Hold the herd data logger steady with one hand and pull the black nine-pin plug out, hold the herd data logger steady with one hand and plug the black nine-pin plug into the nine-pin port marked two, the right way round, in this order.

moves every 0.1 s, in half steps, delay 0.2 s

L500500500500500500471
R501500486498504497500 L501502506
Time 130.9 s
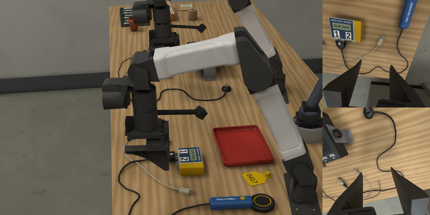C528 R512678667504600499491500400075 L500680519503600500492501400075

R501500464496512493500 L501502516499498503500
R502502438491524489500 L502506527
R503504414489532486500 L504508540499498506500
R504506396487538482500 L503510547499498506500
R500506390487540482500 L504510549499498506500
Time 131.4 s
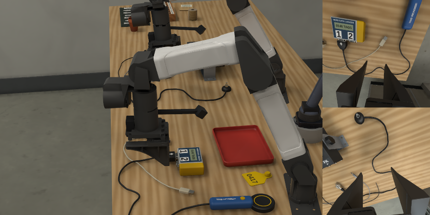C528 R512678659508600495481496402075 L500681522502600500493500400046

R499510388486542481500 L504510549501496506500
R501516387486542481500 L505512546501496506500
R505518386486542481500 L504516545499496506500
R506518388487540482500 L506524544
R506518388486540481500 L507524545498498501500
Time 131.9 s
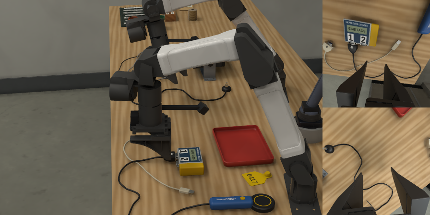C528 R512680633518596479449491414075 L501684534498600500495500400046

R505522386486540481500 L506524544498498501500
R504524385486542481500 L505524542499496503500
R505524386486542481500 L505526542
R506522388486540481500 L505528539498498501500
R505518389486540481500 L505528539498498504500
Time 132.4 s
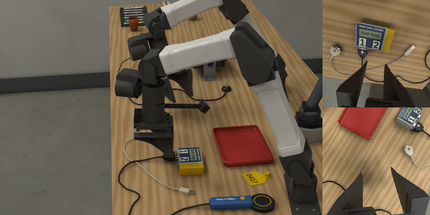C528 R513684606521590461423491437075 L501689544495600500497500400046

R504518392487538482500 L507526538
R503524402487536482500 L505524535499498503500
R504524422491528485500 L502520527498498501500
R505518443493520488500 L502516518498498501500
R504512465496512493500 L502512511
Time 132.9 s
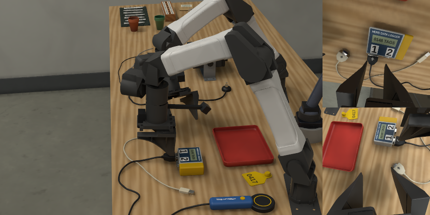C528 R513689582518582446406498465075 L502694553493600500499499400046

hold
R504506495 L501506502
R503504498
hold
L498512501497500499500
L497524502496500500500
L495532503494500501500
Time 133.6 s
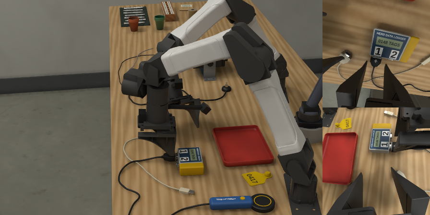C528 R513691576517580442404500472075 L502695555492600499499499400046

L496534500
L496530500
L500526500497500499460
L501518502497500499460
L502512499498498501460
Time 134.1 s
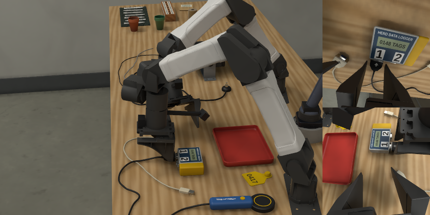C528 R513691576517580442404500472075 L501701555491600497499497400046

L502508499500498500490
L502508499499500498490
R499504491499500498500 L502508496497494499490
R494504478497500499500 L500504488497480499500
R488504465 L499504484499464498500
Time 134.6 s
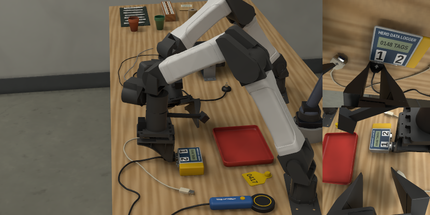C528 R513691576517580442404500472075 L501702555491600497499497400030

R483508454497498502500 L498504478499450498500
R483512449496498500500 L497504476498446501500
R486518450496498500500 L495504477498452501500
R489518460 L494504478498464501500
R493516469497500499500 L494502483498476501500
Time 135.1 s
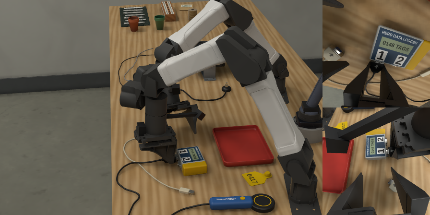C528 R511692568517579441404499471075 L501702552493600494526496404030

R497510480 L496502486497486502500
hold
hold
hold
R508502486
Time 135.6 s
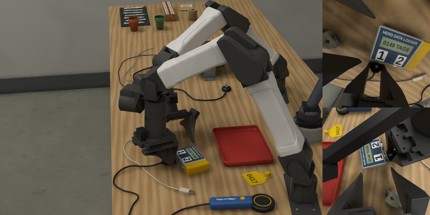C528 R509695562517578440404499471075 L500702550494600493543496410030

R516502476
R517508473500500500500
R511510479
R503506486
R502506492
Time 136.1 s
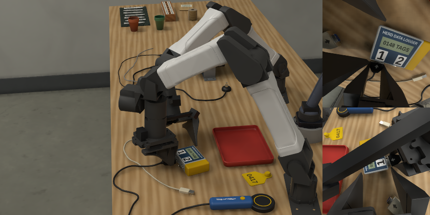C528 R512696558517578440404499471075 L500702550494600493543496410030

R500506496500500500460
R498506497500500500460
R501506497502500499460
R501506497502500499490
R499506498500500500490
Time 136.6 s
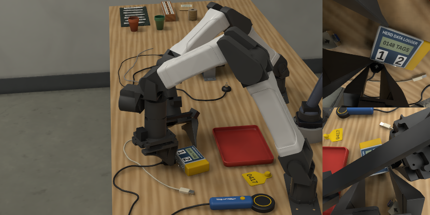C528 R512696557517578439404498471064 L500702550494600493543496410030

R499506498500500500490
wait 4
R526572543529502487500 L461496475491494515500
R557634589558504472500 L423490456484490531500
R602684635587502454500 L384482433475484548500
R640724679612500438500 L346472409467478565500
R665742715628498429500 L313458387459472579500
R673748736637496425500 L299450375456470586500
R639752711627500443500 L376470428481484545500
R587748672611506462500 L530506522511510477500
R567726640594508470500 L599526561524524448500
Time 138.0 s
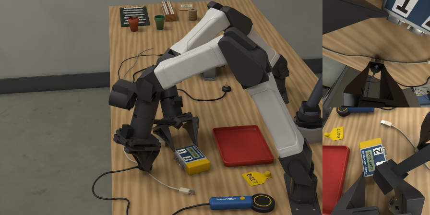C528 R514698560519581444404503471064 L480698537468592477553498415030

R554696610577508476500 L591522541521522454500
R535652580557508482500 L560508503511518477500
R517606546537508487500 L542502481505516492500
R506570525521506492500 L533500470501514497500
R498538508510504496500 L525498475500510500500
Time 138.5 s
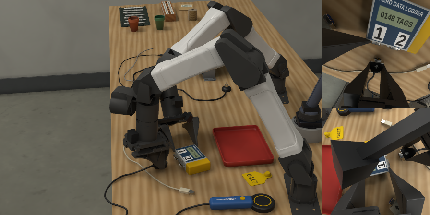C528 R513697559518580443404500471064 L495701544492599494539498408030

R499530503507502496500 L517498490501506502500
R496530505507504496500 L512498500
R500530500 L504498500
hold
hold
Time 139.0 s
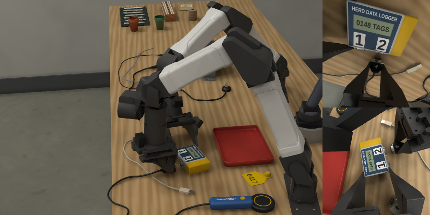C528 R512696559517579441404500471064 L500702541492600494533497406030

hold
R499528506505502497500 L510496505502502499500
L517496508503504498500
L516498507
L510498508
L507498507
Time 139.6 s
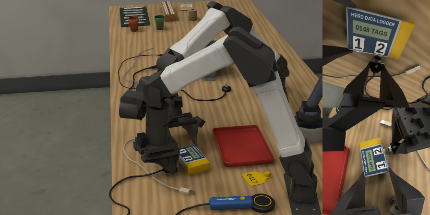C528 R512696558517579441404499472064 L502702541493600495533498405030

L507498507
hold
R499528503 L508496505
R495526503504502500500 L520496506503500493500
R486526504506504501500 L533496508504500488500
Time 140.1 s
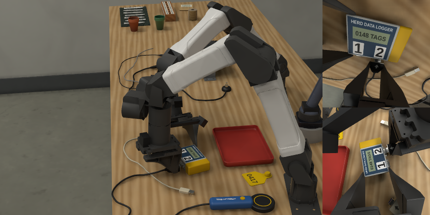C528 R512696558517579441404500471064 L503702542493600495532498405030

R489526502506504501500 L535496507503502486500
L533496508
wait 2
R500560512515504498500 L517492525511500495500
R510588520524504497500 L506490541517500501500
R505590520 L512488547520500497500
R493578516520506502500 L529488548520500490500
R450546507509514515500 L575486541517502471500
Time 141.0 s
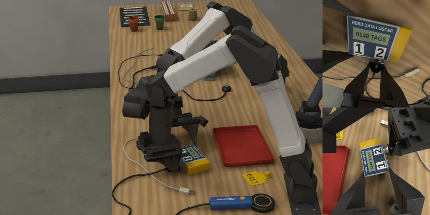C528 R512697558517580442404499471064 L503702543492600497532499405030

R398512502499524533500 L629486531512506448500
R344492506496536554500 L691474517507506420500
R286472519492548575500 L749458504504508392500
R242446527488556592500 L790440502502506370500
R206422533485564605500 L819422504502504354500
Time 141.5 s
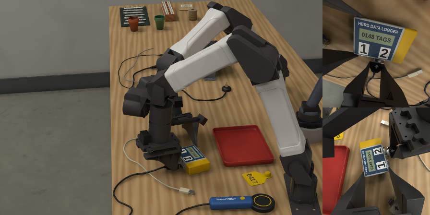C528 R511696559515580442404498472064 L504701545492600499532502405030

R195414535484568608500 L821416507502502351500
R201416533484568604500 L812418508503502355500
R254448524489558582500 L763444505501504380500
R319482515496546554500 L703472502499504411500
R385498505500532531500 L634486497498504443500
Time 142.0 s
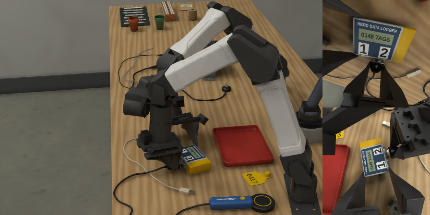C528 R510696560514580442405495470064 L506701545495600499532501405030

R449510496502518508500 L567500491496504470500
R502514496504506491500 L508500486493502497500
R546514498505494478500 L458494481494498518500
R550516497506492480500 L454492486496496521500
R528514497504496488500 L480492494501498509500
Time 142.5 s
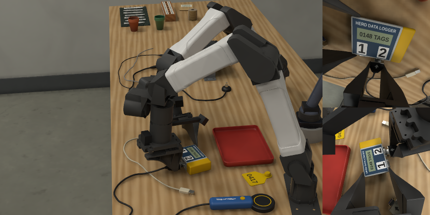C528 R513696559518579441405500470064 L504701543491600496533499406030

R490510492502504503500 L526496500503502489500
R465504489498510513500 L555500506503504477500
R467504488498508513500 L549500503502502480500
R483502492 L527500502
R491500494499502503500 L515500502501502494500
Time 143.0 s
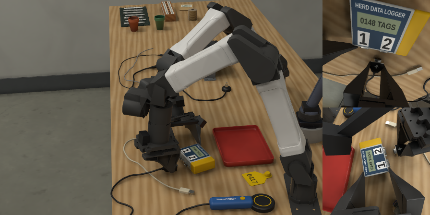C528 R514695558520578441405502470064 L503702542490599495533499406030

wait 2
R429498503499518522500 L575496501501504467500
R373492508498530539500 L637488501501506441500
R328468502490538560500 L686476508505506417500
R282436500483544579500 L732460515508504394500
R244406504477552596500 L770440519508502375500
R212380508471560609500 L798422523507500359500
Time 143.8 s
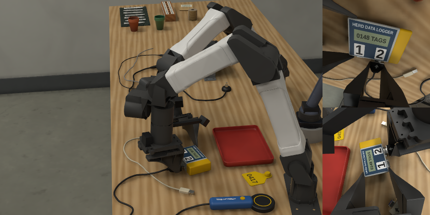C528 R511696559515579441404497471064 L507702543496600496532498405030

R203374509469562610500 L802416521505500356500
R209378508471562605500 L791418523506502360500
R260412502478556582500 L737444519506504388500
R319452496485546556500 L677472513505506417500
R385480496491532531500 L612490511504506449500
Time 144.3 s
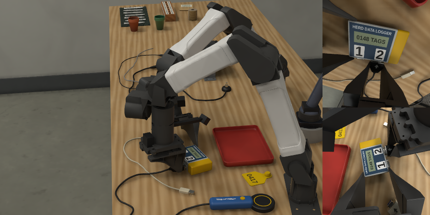C528 R511696559515579441405494468064 L508702543498600496534497406030

R449502496498518508500 L549498507501504478500
R503510501502508492500 L489498502499502506500
R543514504507498477500 L441496496497498525500
R553516505507494477500 L437494497498498527500
R546514507 L448494499497498523500
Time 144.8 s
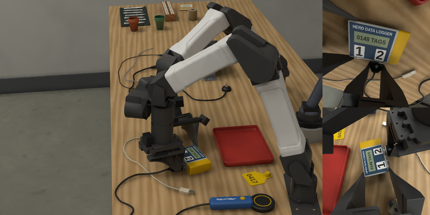C528 R512696558518578440405498469064 L505702542494600495534497406030

R518508503503500489500 L479496504499500510500
R493502500499506498500 L506498506501502497500
R490500499500506500500 L509500504501502494500
R492500495 L508498502
hold
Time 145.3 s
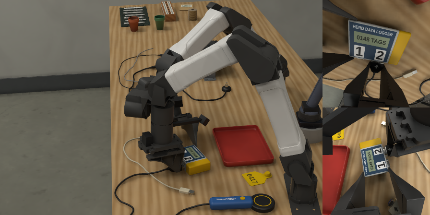C528 R512696558518578440405499470064 L505702543494600495534497406030

hold
R491498496498504501511 L507500503501500497512
hold
R495500496500502500500
hold
R495500503 L508496502500502496508
R495488510500500500500 L504486500502500499500
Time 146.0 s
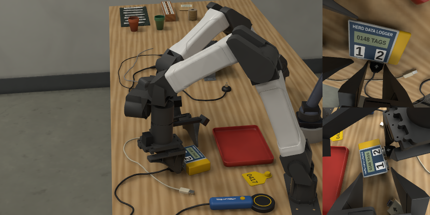C528 R512695558517578440404498471075 L505702543494600495534497406042

R496476521500498500500 L497470499504500502512
R494460539498498501500 L496452498
R491444555498498501500 L498434492501500502513
R494428574498496501500 L498418482
R500422584498496501500 L500412477501500502500
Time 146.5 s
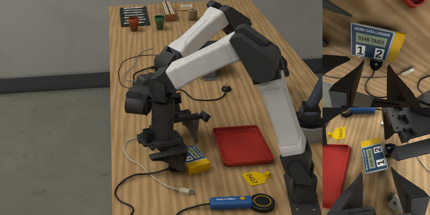C528 R511693562518578440405499470075 L505698542494600495533498406062

R503432573498496501500 L501424478
R505450553498496501500 L504446483
R504472530 L504468491
hold
hold
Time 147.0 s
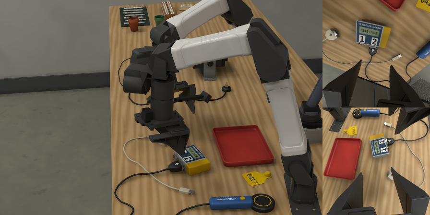C528 R510679578519578441406499467075 L506681538494600495534498406075

hold
hold
hold
hold
hold
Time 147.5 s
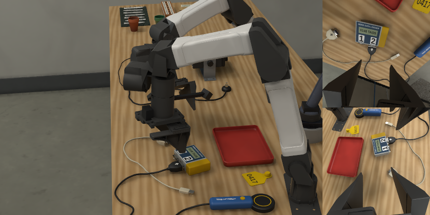C528 R511678580520578441406499467075 L506680537494600495534497406075

hold
hold
hold
hold
hold
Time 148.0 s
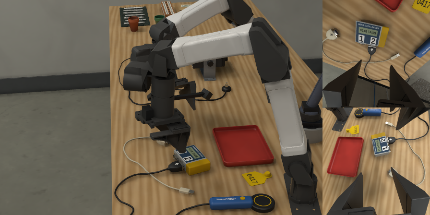C528 R511678580520578441406499467075 L506680537494600495534497406075

done
